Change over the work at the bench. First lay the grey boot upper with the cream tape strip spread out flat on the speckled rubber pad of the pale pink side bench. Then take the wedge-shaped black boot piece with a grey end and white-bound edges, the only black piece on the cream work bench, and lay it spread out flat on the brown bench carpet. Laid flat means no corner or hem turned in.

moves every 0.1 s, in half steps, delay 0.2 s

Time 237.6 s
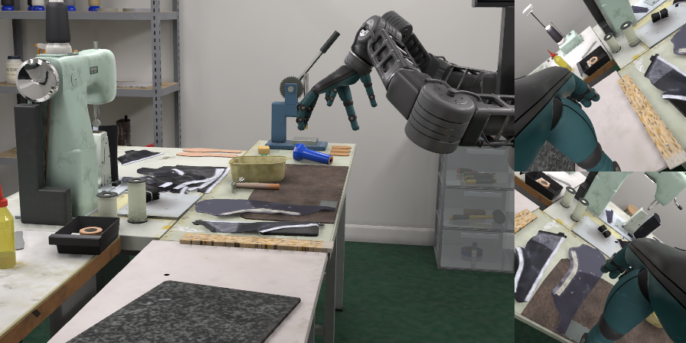C513 R566562749501600500402501518096t515488623i521606624m504606625r487607622e637551812 L541564663500600500598500483096t515512623i521394624m504394625r487393622e581548574

hold
Rm500498500
Ri498500500m500481499r500489501
Ri496500500m500456485r500458494
Ri495500500m502446462r502437467
Rm502461457r503451448
Ri498500500m502484471r502480459
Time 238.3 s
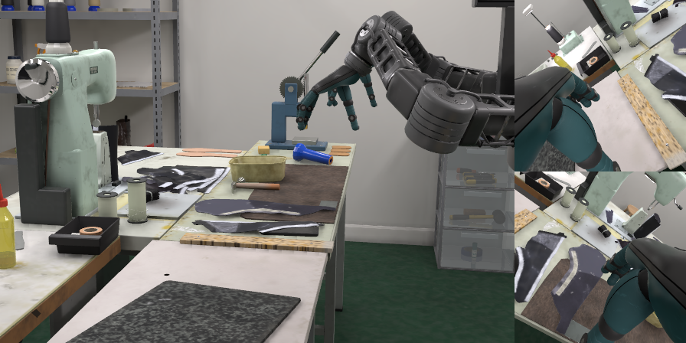C513 R566562749501600500402501518091t515488623i519605624m504582622r487588622e637551812 L541564663499600500598501483096t515512623i521394624m504394625r487393622e581548574

Rr501497481
Rm500499494r500499493
Rt500501500i500499500m500500495r500501495
R495514503t500512501i500489501
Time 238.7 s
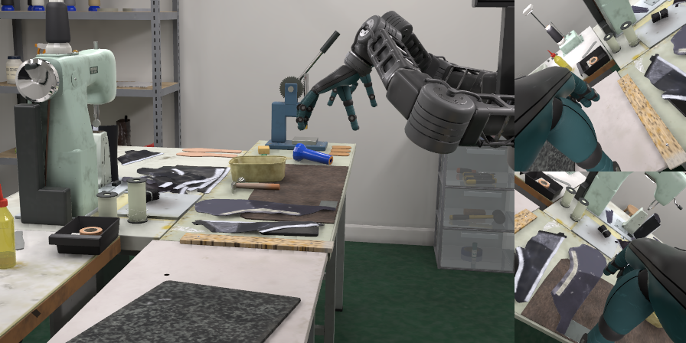C513 R566562749501600500402501518072t515488623i515605624m506544579r490540571e637551812 L541564663499600500598501483096t515512623i521394624m504394625r487393622e581548574

R487536509499500498500t500515501i500487501
R479562516500500496500t500514501i500485501
R473580522498500494500t500505500i500497500
R471588521498500494500t500512500i500487500m500500499r500500499
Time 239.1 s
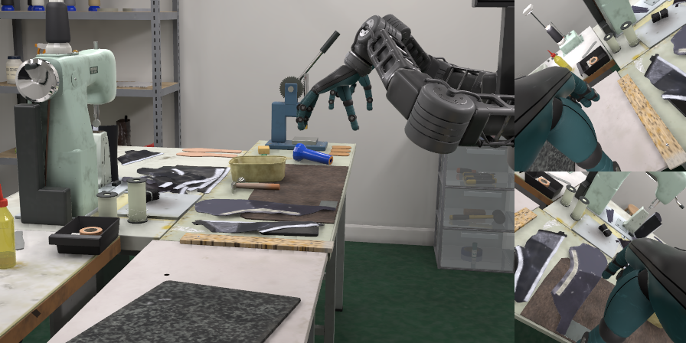C513 R564565749501600500402501518056t515498624i515595625m506544574r490541566e638552812 L541564663499600500598501483096t515512623i521394624m504394625r487393622e581548574

R471592521500500496500t500505500i500495500m501500500r500499500
R472592520500500496500t500515499i500486499m500500499r500500499
R476594518498500494500t500499500i500502500m500500501r500500501e508522502
R479594516500500496500r500500501
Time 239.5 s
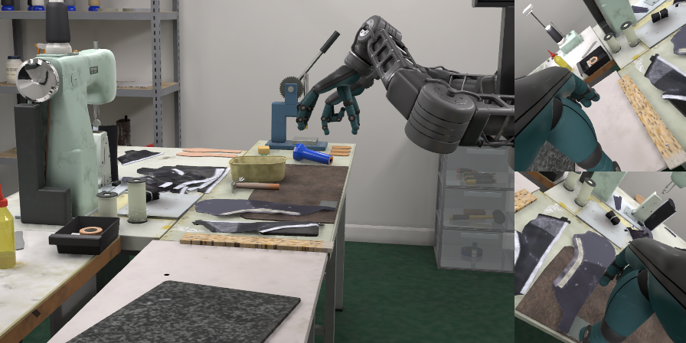C513 R558584754506600499402506518038t515510624i515582625m506544574r490540566e640559813 L541564663499600500598501483096t515512623i521394624m504394625r487393622e581548574

R481594515501500497500r500500501
R483596511
R485596510r500500499
R491590508
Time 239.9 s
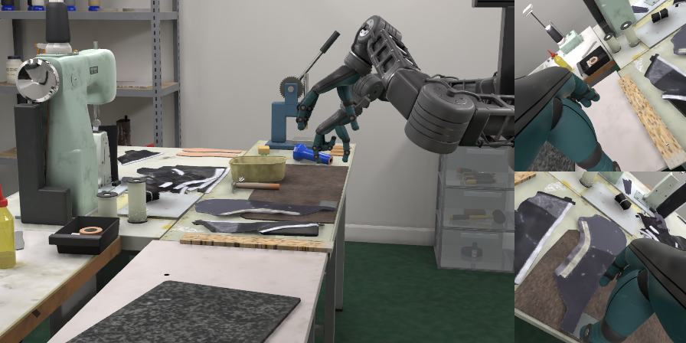C513 R554605758510599499402510518039t515510624i515584625m506544575r490540567e642565813 L541564663499600500598501483096t515512623i521394624m504394625r487393622e581548574

R494580506500500500500
R495566503
R496552500e498510497
R498534501
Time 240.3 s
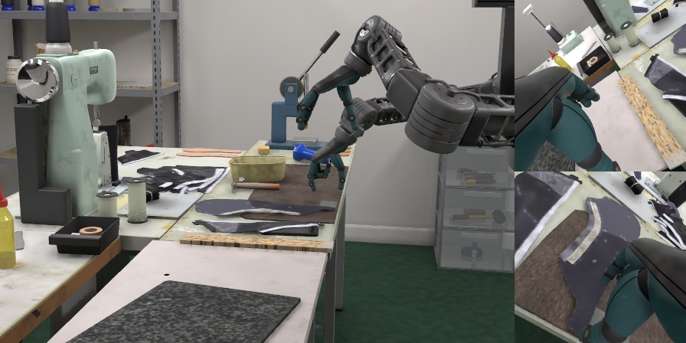C513 R551624760510599499402510518040t515509624i515584625m506544575r490540566e642571812 L541564663499600500598501483096t515512623i521394624m504394625r487393622e581548574

hold
hold
hold
hold
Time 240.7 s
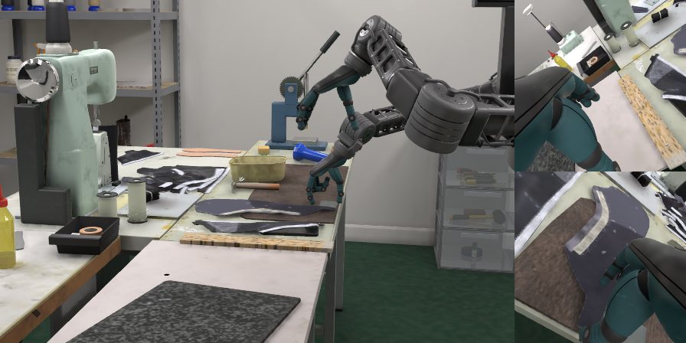C513 R551632760510599499402510518040t515509624i515584625m506544575r490540566e642573811 L541564663499600500598501483096t515512623i521394624m504394625r487393622e581548574

hold
R501502502
R503502505499500498500
R504506507
R502508503
R500510500
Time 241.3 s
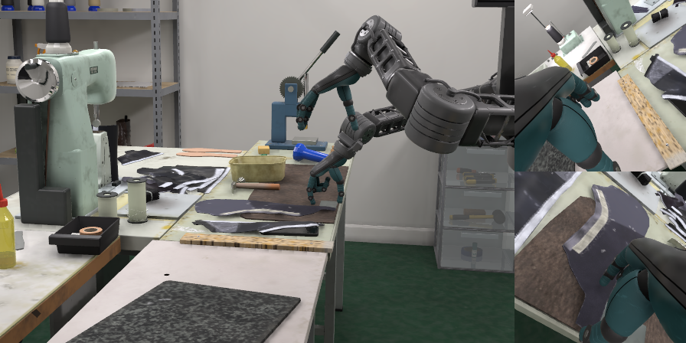C513 R551632760511599498402511518040t515509624i515584625m506544575r490540566e642573812 L541564663499600500598501483096t515512623i521394624m504394625r487393622e581548574

R499510498
R500512500
R500512500
R500510500
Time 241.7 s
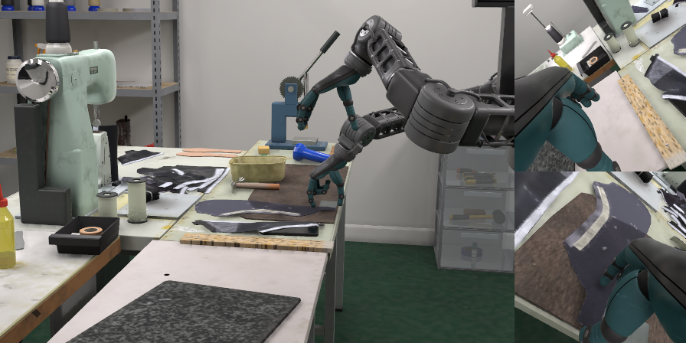C513 R551634760511599498402511518040t515509624i515584625m506544575r490540566e643573812 L541564663499600500598501483096t515512623i521394624m504394625r487393622e581548574

R500510500
R500500500
hold
hold
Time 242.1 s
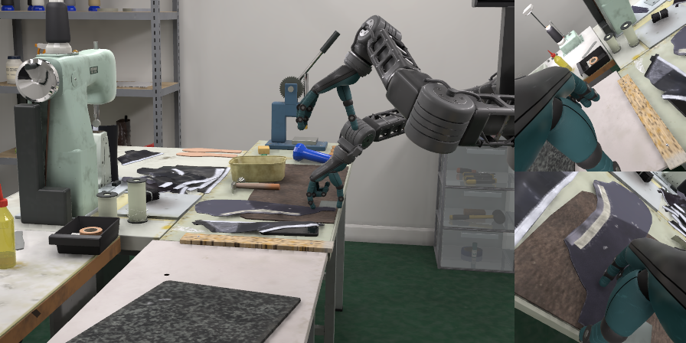C513 R551636761510599498402510518039t515509624i515583625m506544575r490540566e643574811 L541563663499600500598501483096t515512623i521394624m504394625r487393622e581548574

hold
Ri499501500
hold
R503502501
R509506499502500506500i500502500
R516512499501500513500
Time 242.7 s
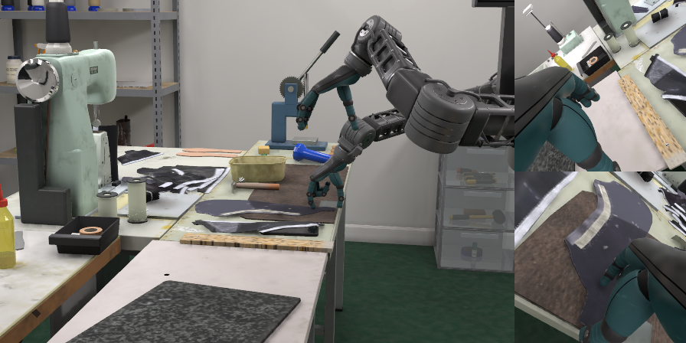C513 R551636761511599498402511518040t515509624i515584625m506544575r490540566e643574811 L541564663499600500598501483096t515512623i521394624m504394625r487393622e581548574

R527518497502500522500
R533520496505500530500i500499500
R536522494505500535500i500495500
R538522492506500536500i500493501
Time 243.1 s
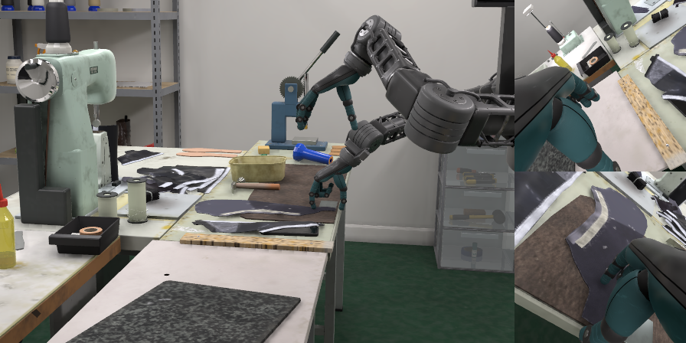C513 R553637760500600500402500518042t515509624i515589625m506544575r490540566e648574813 L541563663499600500598501483096t515512623i521394624m504394625r487393622e581548574

R536522494506500536500i501492501
R533520493504500536500i501491501
R533522493504500536500i501490500
R532522494505500535500i501489500
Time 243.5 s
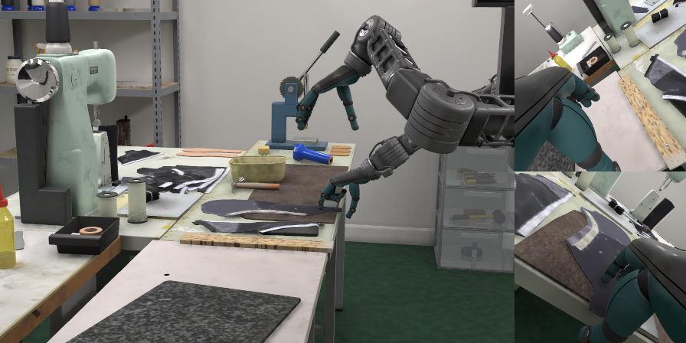C513 R559640760472596506406472517043t515509624i514590625m506544575r490540566e658576815 L541563663499600500598501483096t515512623i521394624m504394625r487393622e581548574

R531522492505500535500
R529524493506498536500i501489500e512524492
R523524495506498536500
R516522495504500533500i501488500
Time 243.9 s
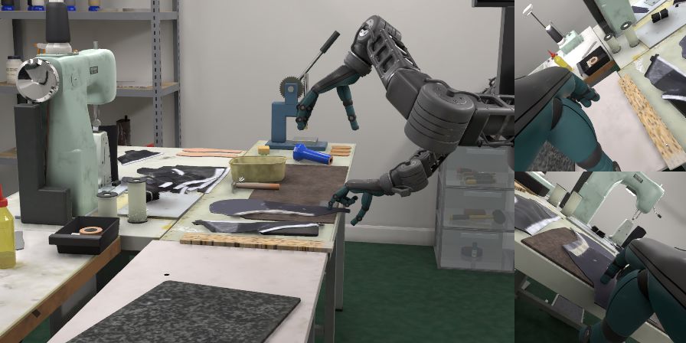C513 R563642759447584510417446515042t515509624i515588625m506544575r490540566e664581815 L541563663499600500598501483096t515512623i521394624m504394625r487393622e581548574

R511516495501500521500i500487500
hold
Ri501486500
hold
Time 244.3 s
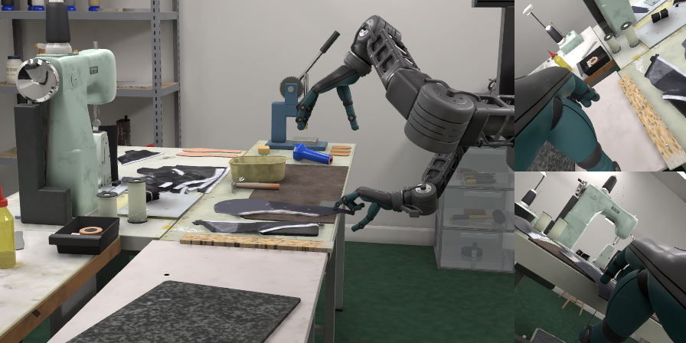C513 R565644758429569513432427512041t515509624i515587625m506544575r490540566e665586813 L541563663499600500598501483096t515512623i521394624m504394625r487393622e581548574

Rt500504500i501494500
R506500498i500498500
R503494498501500502500i500499500
R499492498t500503500i500499500
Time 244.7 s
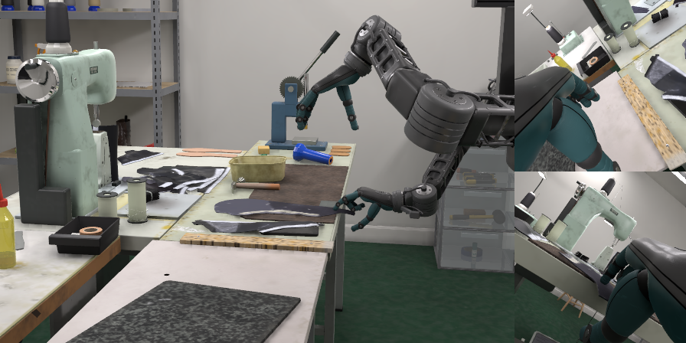C513 R565644758428569512433427512040t515511624i515588625m506544575r490540566e665586813 L541563663499600500598501483096t515512623i521394624m504394625r487393622e581548574

R496494500500500504500t500503500
R494494502500500504500t500503500
R496496500500500504500t500503500
R496496500t500503500
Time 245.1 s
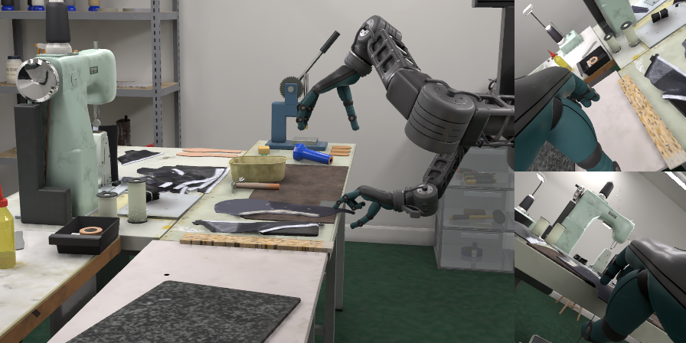C513 R565643758427567513434425512035t515515624i515586625m506544575r490540566e665586813 L541563663499600500598501483096t515512623i521394624m504394625r487393622e581548574

R496496500t500503500
R497494499t500503500
R500494500t500503500
R503496501t500503500
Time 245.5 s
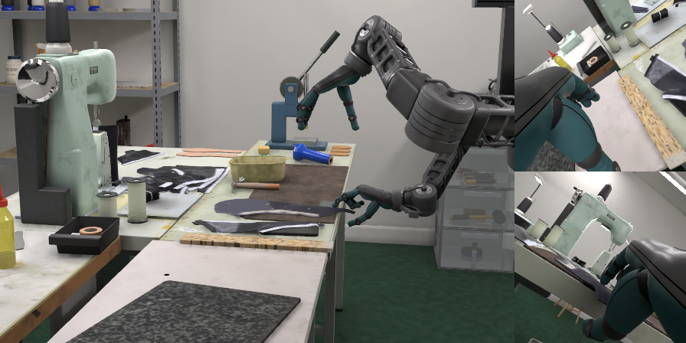C513 R564642758426566513435424511032t515518624i515586625m506544575r490540566e665586813 L541563663499600500598501483096t515512623i521394624m504394625r487393622e581548574

R504496500t500503500
R504494500t500503500
R504494500t500503500
R503496498t500503500
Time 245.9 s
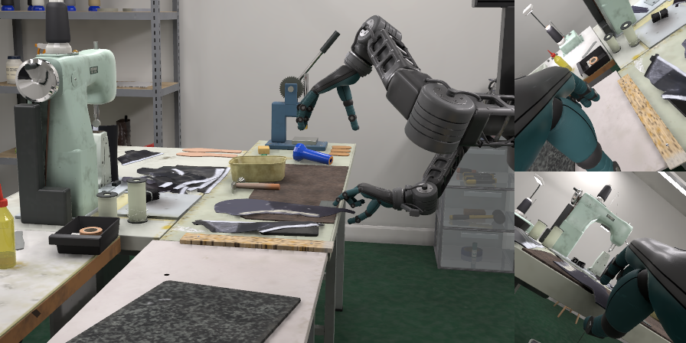C513 R565641758426566513435424511028t515522624i515586625m506544575r490540566e665586813 L541564663499600500598501483096t515512623i521394624m504394625r487393622e581548574

R503496498t500503500
R503496498t500503500
R504496500t500503500
R504496500t500503500
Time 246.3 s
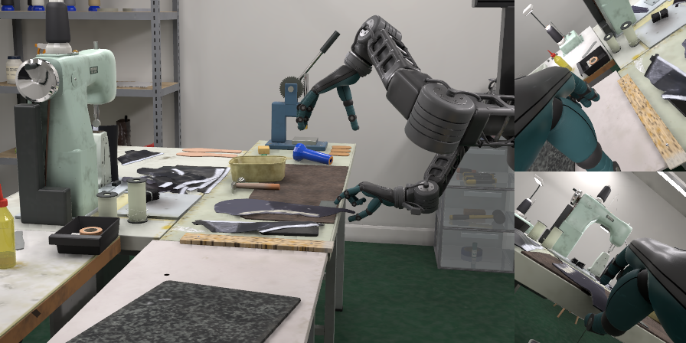C513 R566640758426566513435424511025t515525625i515586625m506544575r490540566e665585813 L541564663499600500598501483096t515512623i521394624m504394625r487393622e581548574

R504494500t500503500
R504494500t499503500
R503496501t499503500
R503498501t500503500
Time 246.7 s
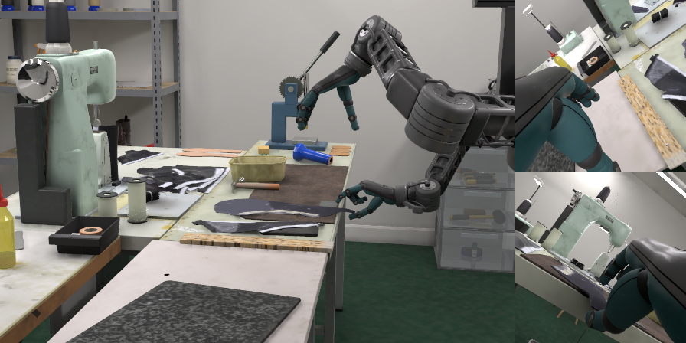C513 R567638758426566513435424511021t515529625i515586625m506544575r490540566e666584814 L541564663499600500598501483096t515512623i521394624m504394625r487393622e581548574

Rt500503500
Rt500504500
hold
Rt500504500
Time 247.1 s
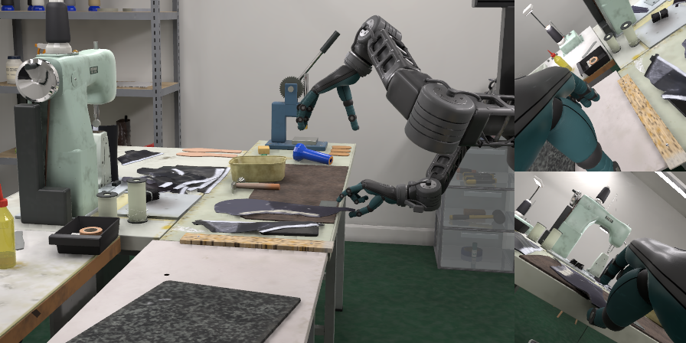C513 R567638758426566513435424511018t515532625i515586625m506544575r490540566e666584814 L541564663499600500598501483096t515512623i521394624m504394625r487393622e581548574

Rt500503500
Rt500504500
Rt500504500
Rt500504500
Rt500504500
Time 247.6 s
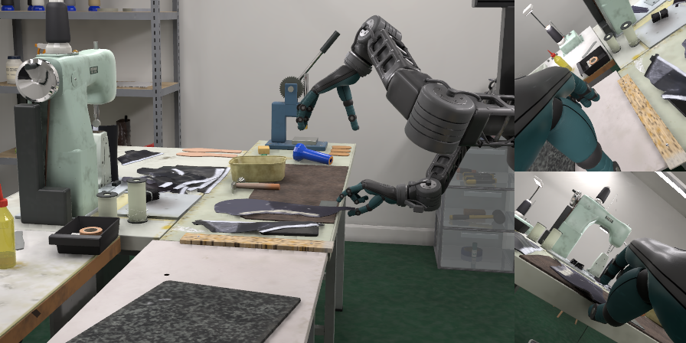C513 R567638758426566513435424511013t515537625i515586625m506544575r490540566e666584814 L541564663499600500598501483096t515512623i521394624m504394625r487393622e581548574

Rt500506500
hold
hold
Rt500501499i500498500
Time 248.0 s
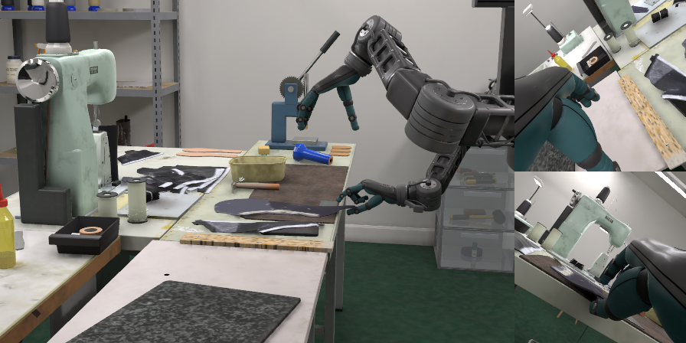C513 R567638758426566513435424511008t515542625i515586625m506544575r490540566e666584814 L541564663499600500598501483096t515512623i521394624m504394625r487393622e581548574

hold
Rt500502500i500495500
Rt500501500i500495500
Rt500502500i500495500
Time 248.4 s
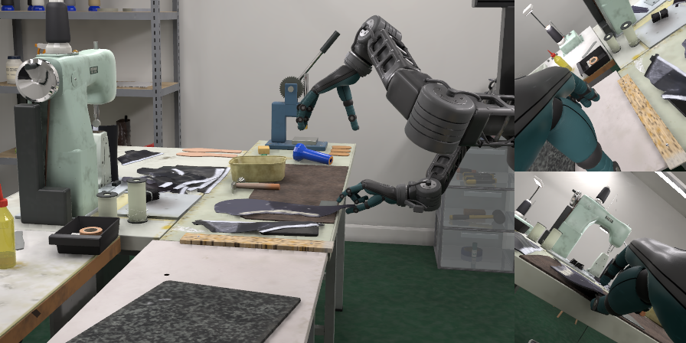C513 R567638758426566513435424511004t515546624i515585625m506544575r490540566e666584814 L541564663499600500598501483096t515512623i521394624m504394625r487393622e581548574

Ri500495500
Ri500495500
Ri500495500
Ri500495500
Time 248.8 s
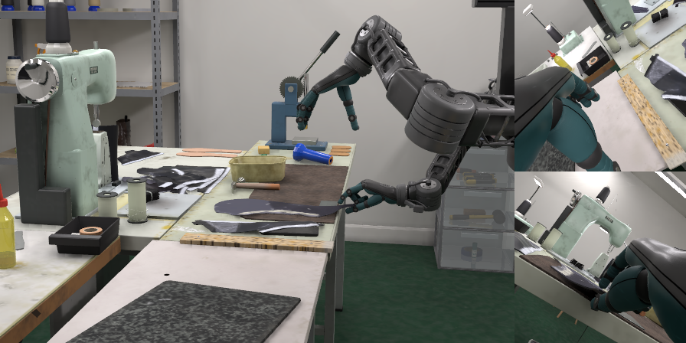C513 R567638758426566513435424511000t515547625i515579625m506544575r490540566e666584814 L541564663499600500598501483096t515512623i521394624m504394625r487393622e581548574

Ri500495500
Ri500495500
Ri500495500
Ri500495500
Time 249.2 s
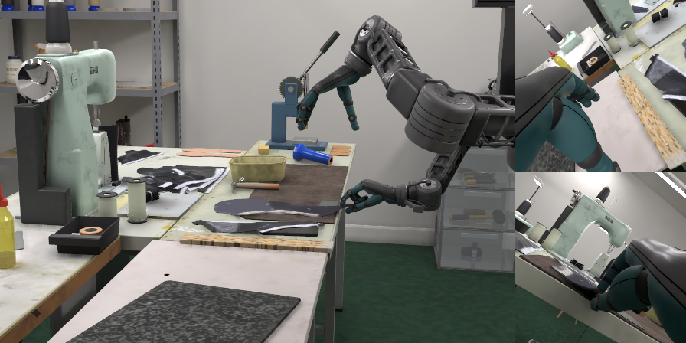C513 R567638758426566513435424511000t515546625i515573625m506544575r490540566e666584814 L541564663499600500598501483096t515512623i521394624m504394625r487393622e581548574

Ri500495500
Ri500495500
Ri500495500
Ri500494500
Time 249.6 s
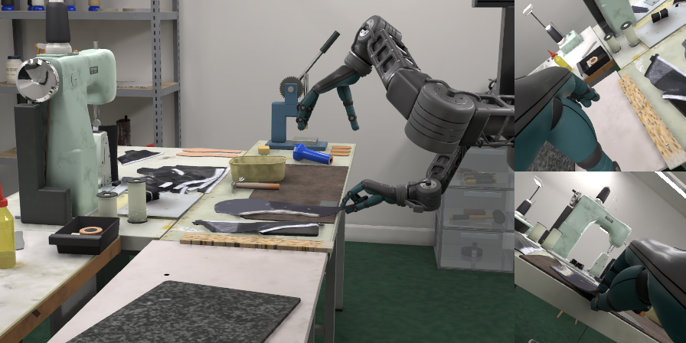C513 R567638758426566513435424511000t515547625i515567626m506544575r490540566e666584814 L541564663499600500598501483096t515512623i521394624m504394625r487393622e581548574

Ri501494500
Ri501493500
Ri501492499
Ri501491499
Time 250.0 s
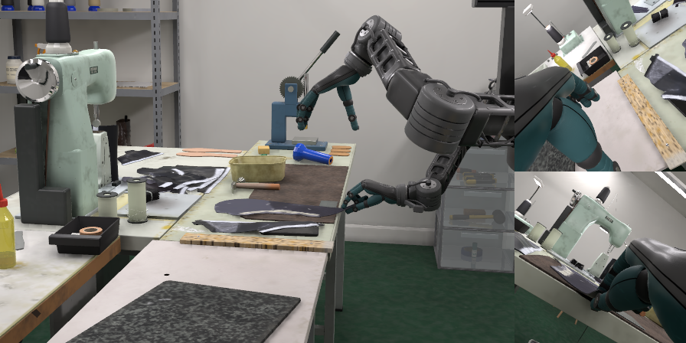C513 R567638758426566513435424511000t515546625i515563626m506544575r490540566e666584814 L541564663499600500598501483096t515512623i521394624m504394625r487393622e581548574

hold
R497492499t500510497i501490497m500500499
R491482501502498499500t501516495i503485495m500500497r500500497
R482466502501496497500t501519493i503482493
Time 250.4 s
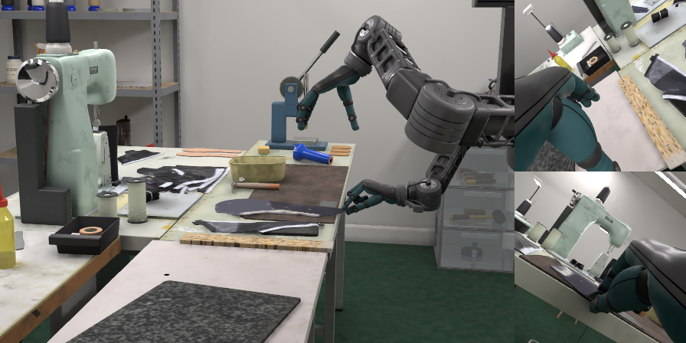C513 R567638758426566513435424511000t515543626i516558627m506544575r490540566e666584814 L541564663499600500598501483096t515512623i521394624m504394625r487393622e581548574

R473448503501494497500m500500497r500500497
R462430503500490496500m500500497r500500497
R456418505501488494500m500500497
R451408505501486494500m500500497r500500497
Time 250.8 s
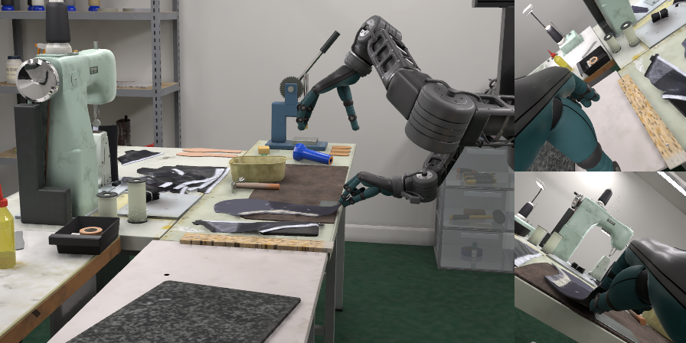C513 R564631758426567511434425509000t515545625i516558627m506544572r490540563e667580815 L541564663499600500598501483096t515512623i521394624m504394625r487393622e581548574

R450406503500486493500m500500497r500501497
R450406503500486493500m500500497
R452408502501486494500m500500497r500501498e486464504
R450408503501488494500m500500497r500501498
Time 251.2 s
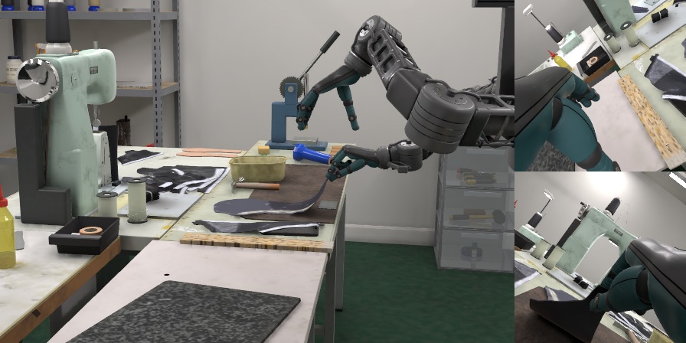C513 R553612758429570504430429502000t515545625i516558627m506544568r490541559e667571818 L541564663499600500598501483096t515512623i521394624m504394625r487393622e581548574

R451406505498488494500m500500497
R450408503498486494500r500501499
R450408503501486494500r500501499
R450406503501488494500
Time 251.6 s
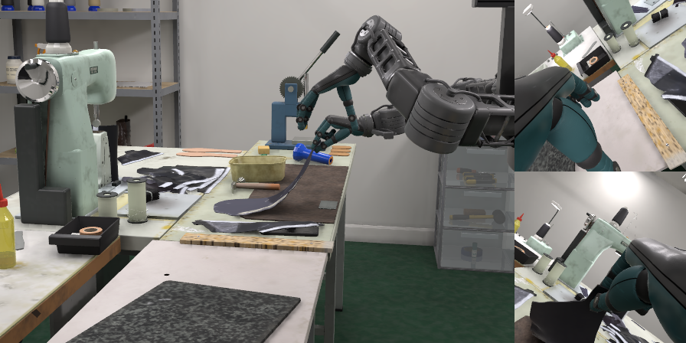C513 R543592759432574498427432495000t515545625i516558627m506545564r490542556e663565819 L541564663499600500598501483096t515512623i521394624m504394625r487393622e581548574

R450406503500488493500
R449408502500486493500
R445410499500486493500
R441414497500486493500
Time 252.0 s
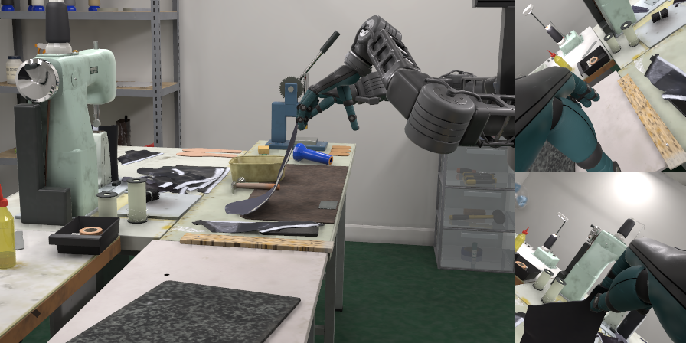C513 R532572760437577491424436487000t515545625i516558626m506545563r490543556e655560818 L541564663499600500598501483096t515512623i521394624m504394625r487393622e581548574

R439418494500486493500e433462476 Le500502500
R438426492501480494500
R440436491504472495500
R439444489504468495500
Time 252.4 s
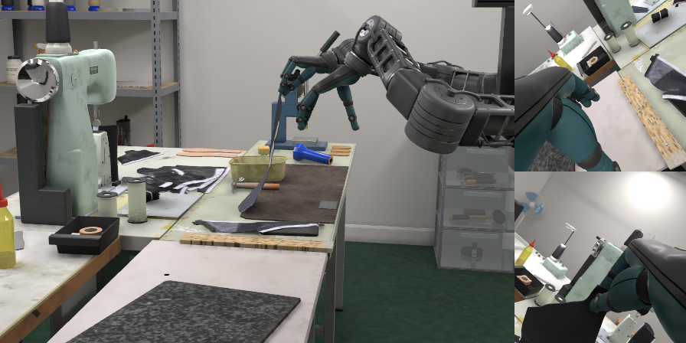C513 R520553759443580484423440479000t515545625i516558626m506545563r490543556e642553814 L541563663499600500598501483096t515512623i521394624m504394625r487393622e581548574

R439448487502466496500
R438456485502466496500
R440460484502468496500
R445466485503472498500
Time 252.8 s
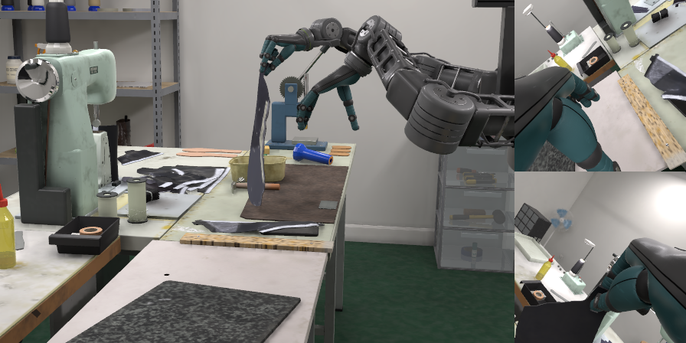C513 R507540756451583473428444460000t515545625i516558626m506545563r490543556e625548805 L541564663499600500598501483096t515512623i521394624m504394625r487393622e581548574

R453474490503476498500
R467484493503484498500
hold
hold
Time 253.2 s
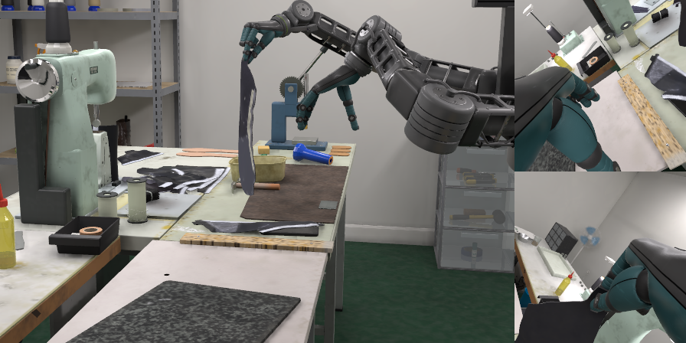C513 R495532752460584464437446443000t515545625i516557626m506545563r490543556e608543787 L541564663499600500598501483096t515512623i521394624m504394625r487393622e581548574

hold
hold
hold
R498500501
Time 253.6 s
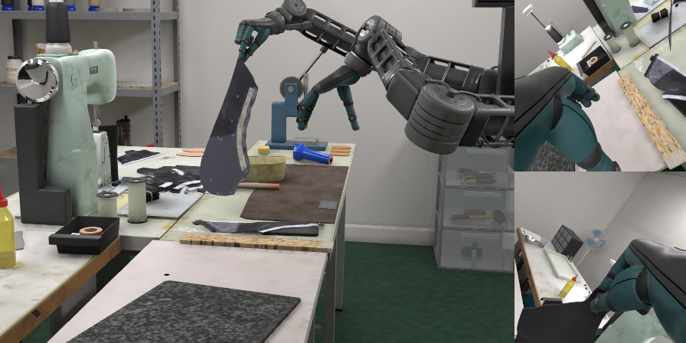C513 R494532752462585464439447441000t515545625i516557626m506545563r490543556e605541783 L541564663500600500598500483096t515512623i521394624m504394625r487393622e581548574

hold
hold
hold
hold
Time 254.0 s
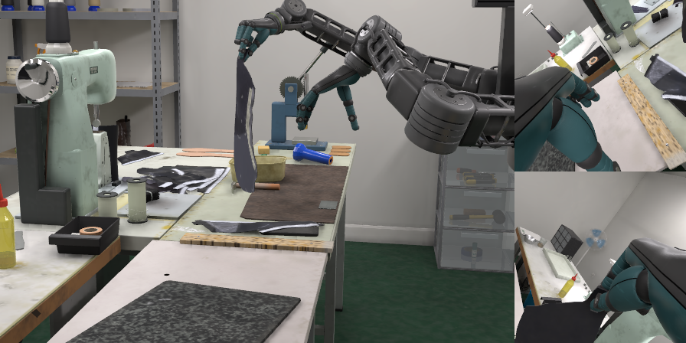C513 R493532752461585464439447441000t515545625i516557626m506545563r490543556e605541783 L541564663500600500598501483096t515512623i521394624m504394625r487393622e581548574

hold
hold
hold
hold
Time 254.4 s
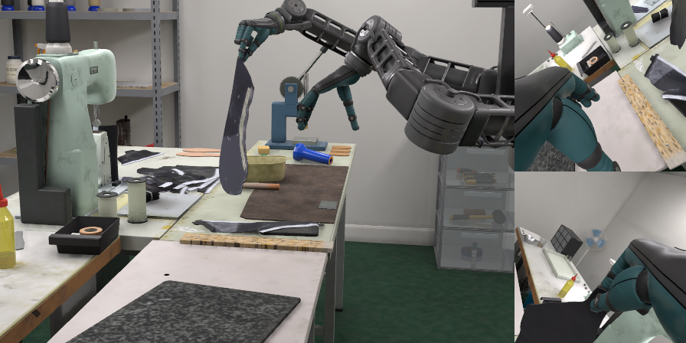C513 R493532752461585464439447441000t515545625i516557626m506545563r490543556e605541783 L541564663499600500598501483096t515512623i521394624m504394625r487393622e581548574

hold
hold
hold
hold
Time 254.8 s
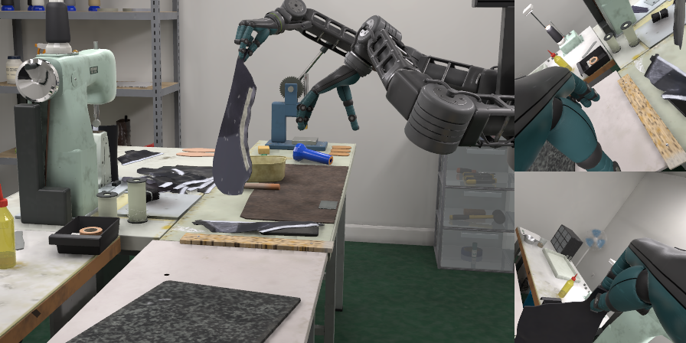C513 R493532752461585464439447441000t515545625i516557626m506545563r490543556e605541783 L541564663499600500598501483096t515512623i521394624m504394625r487393622e581548574

hold
hold
hold
hold
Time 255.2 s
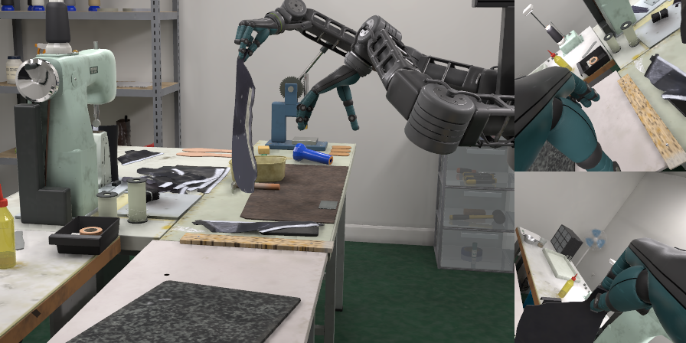C513 R493532752461585464439447441000t515545625i516557626m506545563r490543556e605541783 L541564663499600500598501483096t515512623i521394624m504394625r487393622e581548574

B500504501
B500509503
B500516505
B500523507
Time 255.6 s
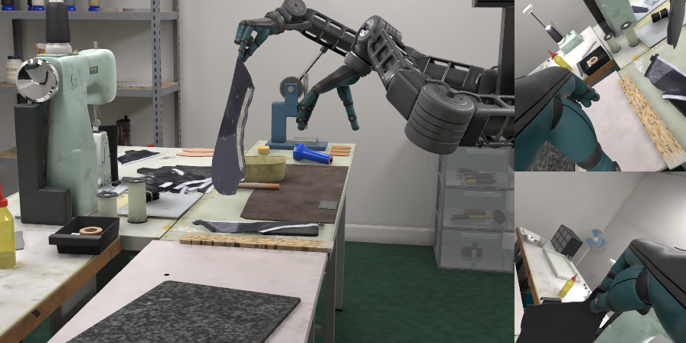C513 R493532752461585464439447441000t515545625i516557626m506545563r490543556e605541782 L541564663500600500598501483096t515512623i521394624m504394625r487393622e581548573

B500529508
B501534510
B501540512
B501545513
